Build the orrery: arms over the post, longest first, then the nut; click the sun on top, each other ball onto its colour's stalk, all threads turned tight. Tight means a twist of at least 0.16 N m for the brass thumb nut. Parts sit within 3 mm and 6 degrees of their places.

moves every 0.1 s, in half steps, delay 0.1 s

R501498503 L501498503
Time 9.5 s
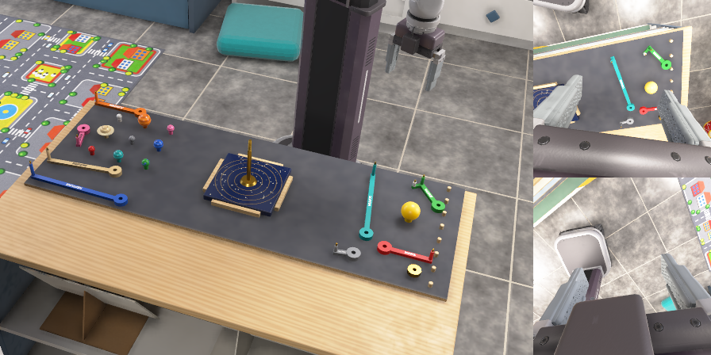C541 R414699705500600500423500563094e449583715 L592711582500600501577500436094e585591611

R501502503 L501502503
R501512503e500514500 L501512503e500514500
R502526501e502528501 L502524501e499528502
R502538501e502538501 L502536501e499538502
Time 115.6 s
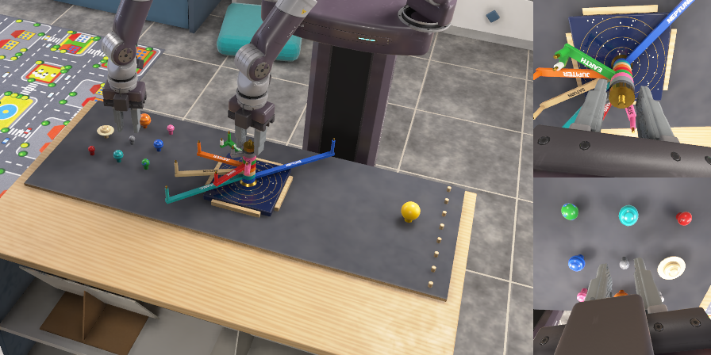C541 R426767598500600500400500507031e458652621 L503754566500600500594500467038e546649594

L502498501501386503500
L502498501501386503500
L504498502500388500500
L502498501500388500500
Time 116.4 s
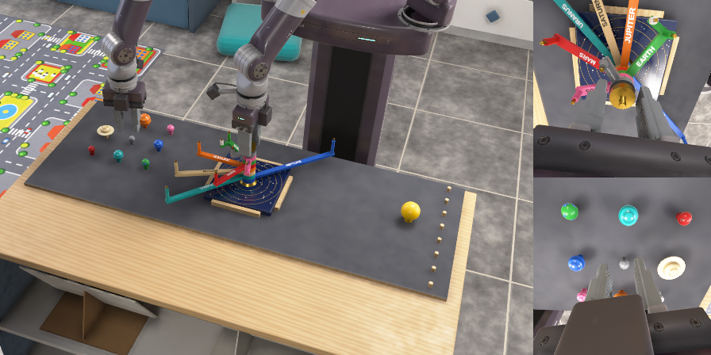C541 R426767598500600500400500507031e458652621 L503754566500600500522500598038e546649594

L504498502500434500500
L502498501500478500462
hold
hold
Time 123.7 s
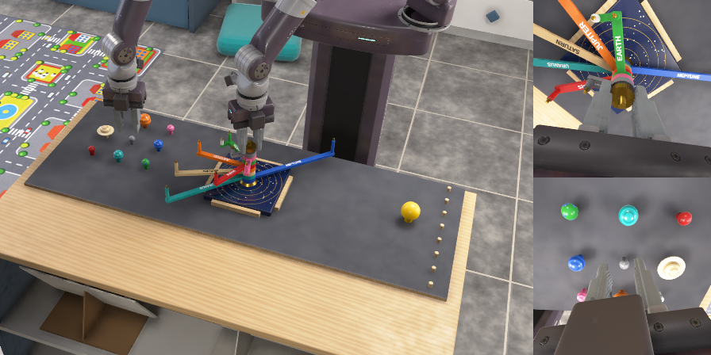C541 R426767598500600500400500507031e458652621 L503754566500600500598500519028e546649594

L503498499498600499500
L503498499498600499500
L502498501500602500500
L502498501500600500500
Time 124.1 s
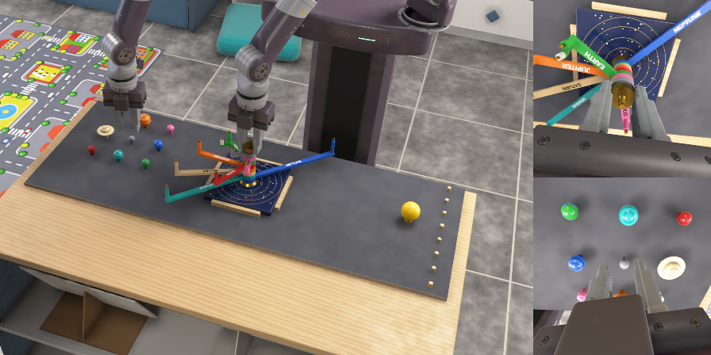C541 R426767598500600500400500507031e458652621 L503754566500600500585500447027e546649594

L502498501498600499500
L502498501498600499500
L502498501498602499500
L502498501498602499500
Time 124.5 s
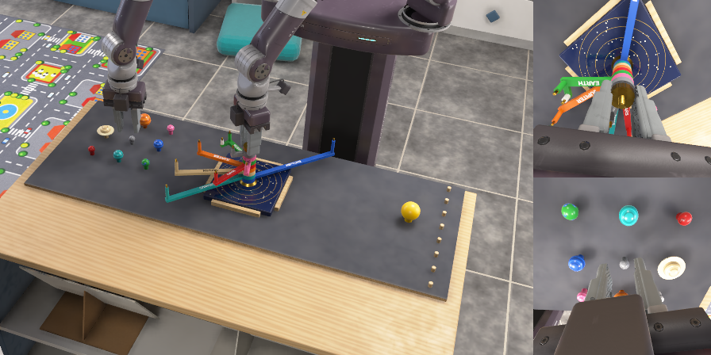C541 R426767598500600500400500507031e458652621 L503754566500600500525500403027e546649594

L502498501498600499500
L502498501498598499500
L502498501497578501500
L502498501497556501500
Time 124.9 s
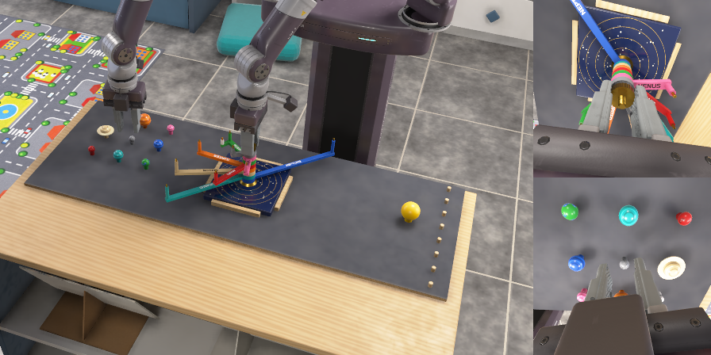C541 R426767598500600500400500507031e458652621 L503754566500600500455501411027e546649594

L502498501499546502500
L500498500499546502500
L500498500499546502500
L500498500499544502500
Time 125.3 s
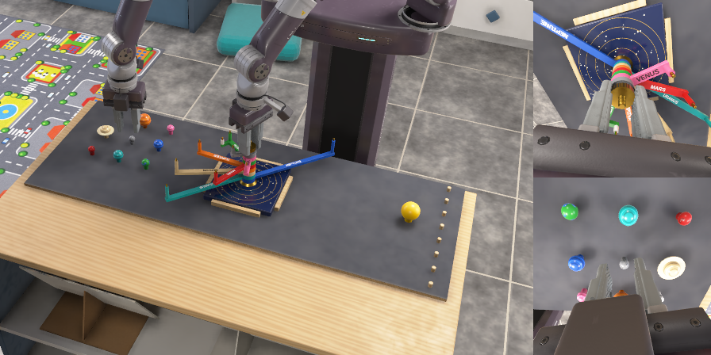C541 R426767598500600500400500507031e458652621 L503754565500600500426501433027e546649594

L500498500499544502500
L502498501499544502500
L502498501499544502500
L502498501499544502500
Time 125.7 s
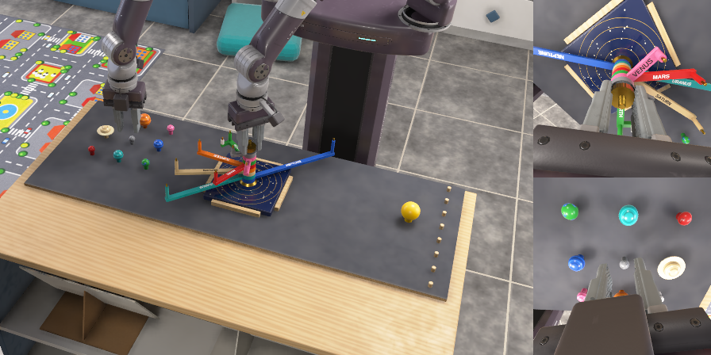C541 R426767598500600500400500507031e458652621 L503754565500600500408501461027e546649594

L502498501499546502500
L502498501499546502500
L502498501499544502500
L502498501499542502500
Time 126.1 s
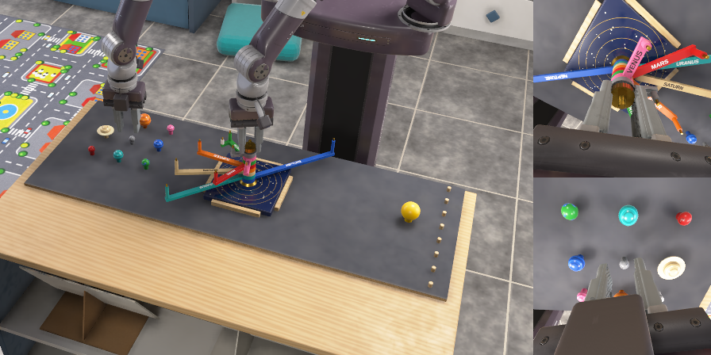C541 R426767598500600500400500507031e458652621 L503754565500600500400500494027e546649594

L502498501500494500500
hold
hold
hold
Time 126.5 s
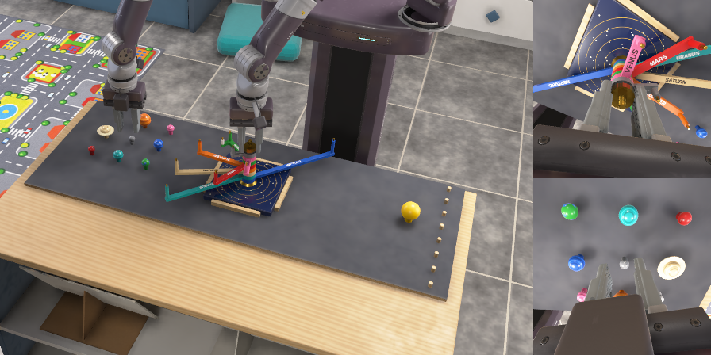C541 R426767598500600500400500507031e458652621 L503754565500600500400500496027e546649594

hold
L502498501499512502500
L502498501499522502500
L502498501499518502500
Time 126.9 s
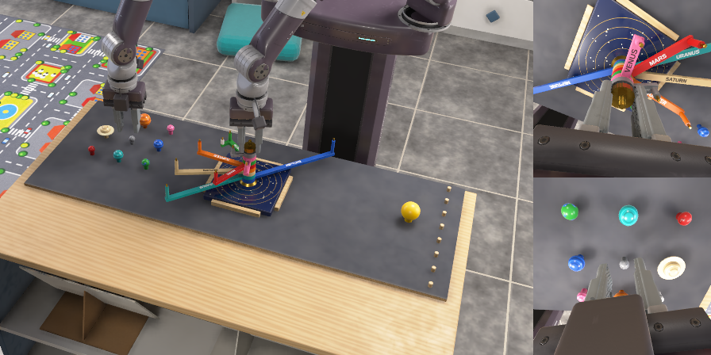C541 R426767598500600500400500507031e458652621 L503754565500600500400500503027e546649594

hold
hold
hold
hold
L502498501499516502500
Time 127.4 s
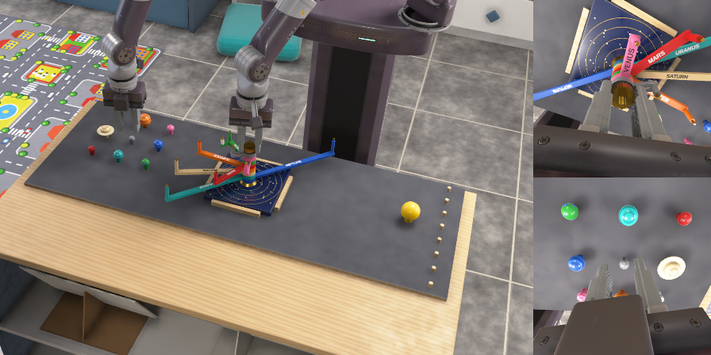C541 R426767598500600500400500507031e458652621 L503754565500600500400500506027e546649594

L502498501499528502500
L502498501499520502500
hold
L502498501500504500500
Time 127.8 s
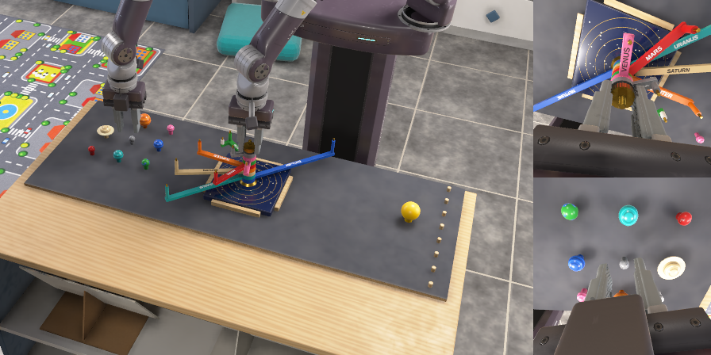C541 R426767598500600500400500507031e458652621 L503754565500600500402500517027e546649594

hold
hold
L502498501500504500512
hold
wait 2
